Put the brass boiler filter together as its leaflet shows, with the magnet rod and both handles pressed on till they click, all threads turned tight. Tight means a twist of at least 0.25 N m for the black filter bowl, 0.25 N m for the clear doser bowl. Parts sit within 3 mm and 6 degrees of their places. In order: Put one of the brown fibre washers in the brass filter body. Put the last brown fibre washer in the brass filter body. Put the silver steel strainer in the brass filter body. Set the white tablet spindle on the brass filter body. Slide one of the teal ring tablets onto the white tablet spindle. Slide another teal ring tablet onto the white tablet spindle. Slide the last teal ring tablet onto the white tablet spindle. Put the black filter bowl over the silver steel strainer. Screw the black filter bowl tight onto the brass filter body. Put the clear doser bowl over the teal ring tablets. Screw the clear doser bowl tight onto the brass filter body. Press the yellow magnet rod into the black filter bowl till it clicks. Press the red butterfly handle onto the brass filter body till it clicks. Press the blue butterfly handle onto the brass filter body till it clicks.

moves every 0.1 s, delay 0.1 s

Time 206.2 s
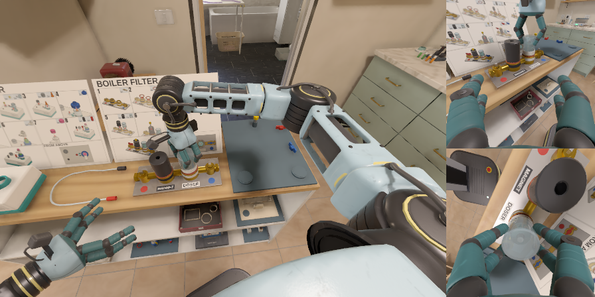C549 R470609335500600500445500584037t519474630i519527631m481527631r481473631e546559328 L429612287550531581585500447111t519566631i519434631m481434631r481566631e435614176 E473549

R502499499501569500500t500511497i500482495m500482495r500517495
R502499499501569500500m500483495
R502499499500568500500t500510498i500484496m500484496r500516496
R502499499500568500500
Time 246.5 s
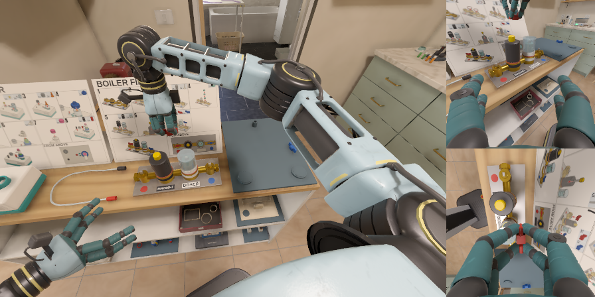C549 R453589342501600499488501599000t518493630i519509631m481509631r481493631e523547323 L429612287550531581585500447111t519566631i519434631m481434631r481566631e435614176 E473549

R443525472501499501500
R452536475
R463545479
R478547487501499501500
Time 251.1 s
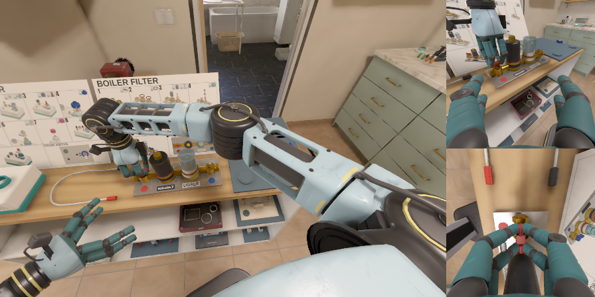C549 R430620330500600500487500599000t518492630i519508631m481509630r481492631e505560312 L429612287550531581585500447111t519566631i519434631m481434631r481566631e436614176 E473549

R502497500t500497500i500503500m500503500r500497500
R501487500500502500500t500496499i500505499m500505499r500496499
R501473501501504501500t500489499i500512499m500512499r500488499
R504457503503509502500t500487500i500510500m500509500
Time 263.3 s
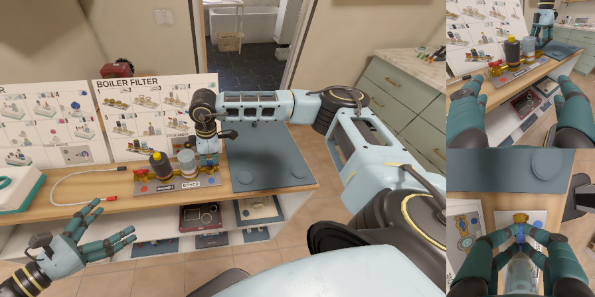C549 R487619338500600500514500401000t518492630i519509630m481508631r481492630e563560327 L429613287550531581585500447111t519566631i519434631m481434631r481566631e435614176 E473549

Rt500523486i500462470r500538469
R501500499
R501503499
R501506500
R500508500
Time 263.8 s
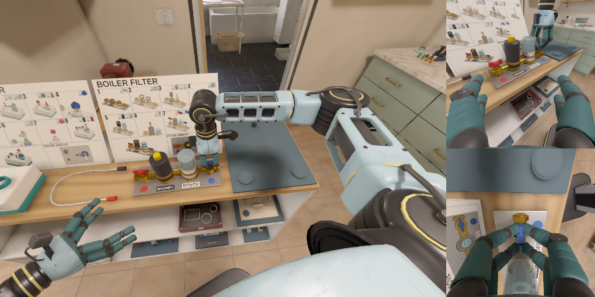C549 R487620338500600500514500401000t518492630i519508630m481508631r481492630e563560327 L429613287550531581585500447111t519566631i519434631m481434631r481566631e435614176 E473549

R500508500
R501511499
R501513500
R501513500t500525484i500463471r500537471
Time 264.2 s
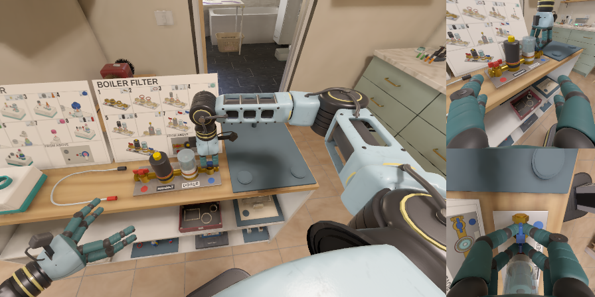C549 R487620339500600500514500401000t518492630i519508630m481508630r481492630e562561328 L429613287550531581585500447111t519566631i519434631m481434631r481566631e435614177 E473549

R501512500
R501508500
R501504500
R501500500
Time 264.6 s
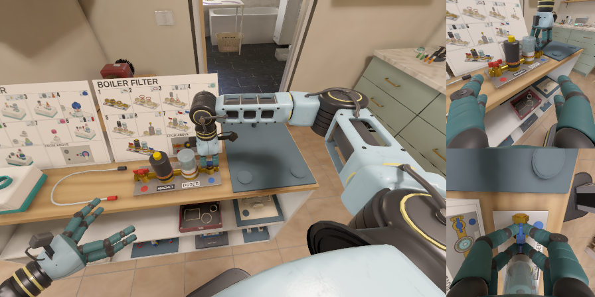C549 R487620338500600500515500401000t518492629i519508630m481508630r481492630e563561328 L429613287550531581585500447111t519566631i519434631m481434631r481566631e435614177 E473549

R501496500
hold
hold
R501496499
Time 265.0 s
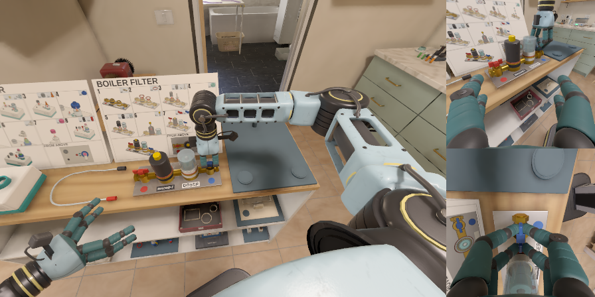C549 R487620338500600500515500401000t518492629i519508630m481508630r481492630e563560327 L429612287550531581585500447111t519566631i519434631m481434631r481566631e435614176 E473549

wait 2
Rt500513493i500479488m500478488r500521488
R501497500t500499500i500499500m500499500r500499500
R501498500t500498500i500502500m500502500r500498500
R501497499t500497500i500504500m500504500r500496500
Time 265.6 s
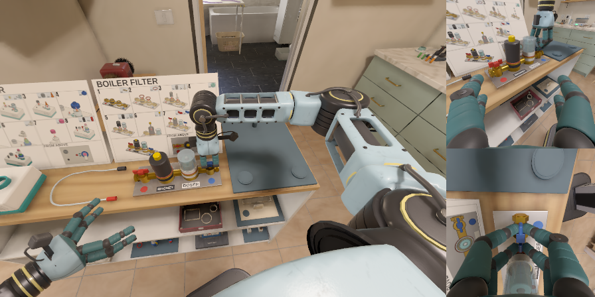C549 R487619338500600500514500401004t518490630i519511631m481510631r481489631e563560327 L429612287550531581585500447111t519566631i519434631m481434631r481566631e435614176 E473549

R502489498503500501500t500490500i500510499m500511499r500490500
R503477495505500504500t500476501i500524500m500525499r500477500
R508461490509500507500t500468501i500532500m500533500r500468500
R512450484512500510500t500468500i500532500m500532500r500467500
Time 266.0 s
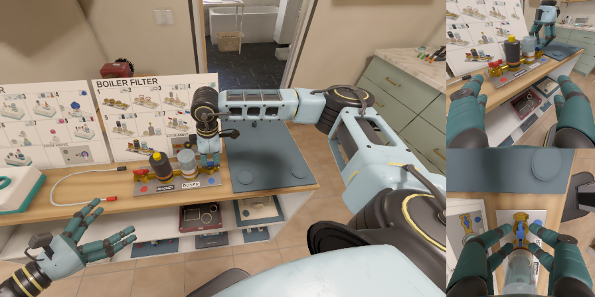C549 R488615337497600504514504401036t518473631i519526631m481526631r481475631e565559327 L429613287550531581585500447111t519566631i519434631m481434631r481566631e435614176 E473549

R515447481513500511500t500480500i500522500
R515451481513500510500
R513460483510500508500
R511469485508500507500m500502500
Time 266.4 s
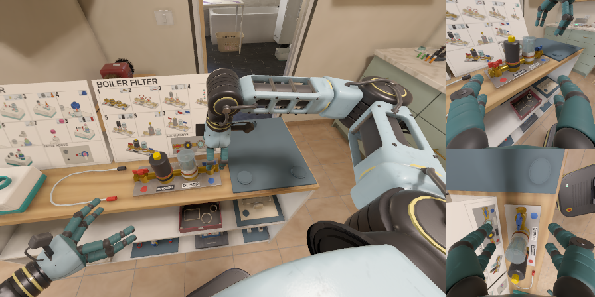C549 R492597332485597520513522403088t518448631i519552631m481551631r481448631e575553324 L429613287550531581585500447111t519566631i519434631m481434631r481566631e435614176 E473549

R508479489506500505500
R506487491504500503500
hold
hold
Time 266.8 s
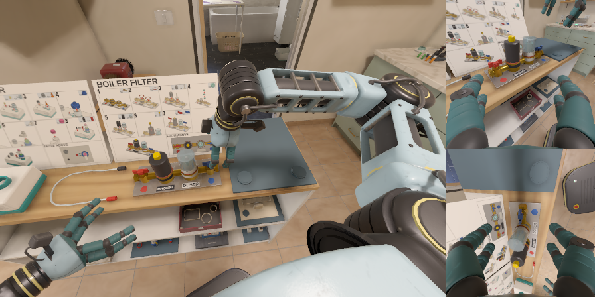C549 R495590328479594527511530405089t518447631i519553631m481553631r481447631e581551321 L429613287550531581585500447111t519566631i519434631m481434631r481566631e435614176 E473549

hold
hold
hold
hold
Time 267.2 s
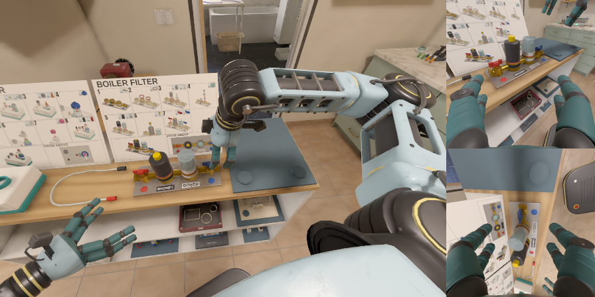C549 R495590328479594527511530405089t518447631i519553631m481553631r481447631e581551321 L429613287550531581585500447111t519566631i519434631m481434631r481566631e435614176 E473549

hold
hold
hold
hold
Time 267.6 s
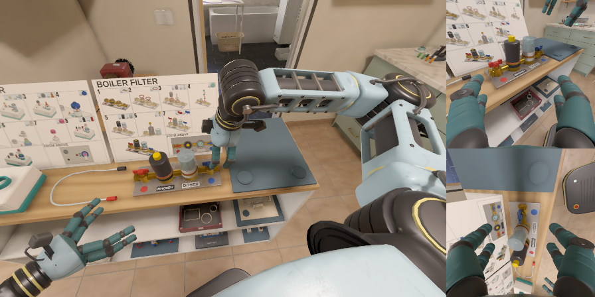C549 R495590328479594527511530405089t518447631i519553631m481553631r481447631e581551321 L429613287550531581585500447111t519566631i519434631m481434631r481566631e435614176 E473549

hold
hold
hold
hold
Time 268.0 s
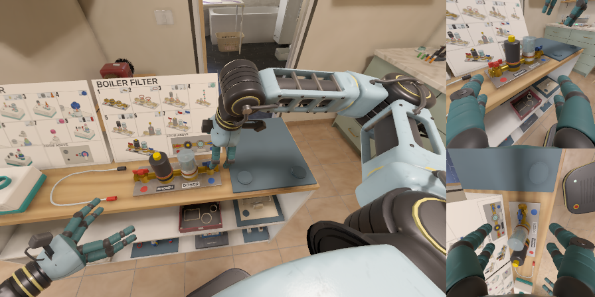C549 R495590328479594527511530405089t518447631i519553631m481553631r481447631e581551321 L429613287550531581585500447111t519566631i519434631m481434631r481566631e435614176 E473549

done
